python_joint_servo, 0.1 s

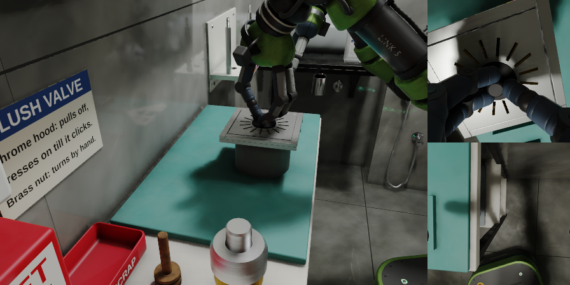R joints 12 17 125 47 -109 117, 552 -234 946, 35 -1 -94, -27 -96 -9, 126, tips 0 -75 146, 12 74 147, -12 74 147. L joints -12 41 89 21 -94 154, 678 49 961, 2 0 -100, 69 -72 1, 3, tips 0 11 144, 12 -7 145, -12 -10 145. Torso joints 508. Camera 804 585 1199, -7 -88 -47, -100 9 -3
right.servo_j([0.205, 0.294, 2.186, 0.815, -1.911, 2.044])
right.gripper.move(0.126)
right.move_thumb(0.000, -0.075, 0.146)
right.move_index(0.012, 0.074, 0.147)
right.move_middle(-0.012, 0.074, 0.147)
left.servo_j([-0.215, 0.711, 1.559, 0.369, -1.641, 2.691])
left.gripper.move(0.003)
left.move_thumb(0.000, 0.011, 0.144)
left.move_index(0.012, -0.007, 0.145)
left.move_middle(-0.012, -0.010, 0.145)
torso.move(0.508)

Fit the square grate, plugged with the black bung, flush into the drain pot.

right.servo_j([0.203, 0.302, 2.176, 0.813, -1.911, 2.045])
left.servo_j([-0.216, 0.692, 1.529, 0.367, -1.615, 2.680])
left.gripper.move(0.000)
left.move_thumb(0.000, 0.000, 0.140)
left.move_index(0.012, 0.001, 0.143)
left.move_middle(-0.012, -0.002, 0.143)
torso.move(0.506)
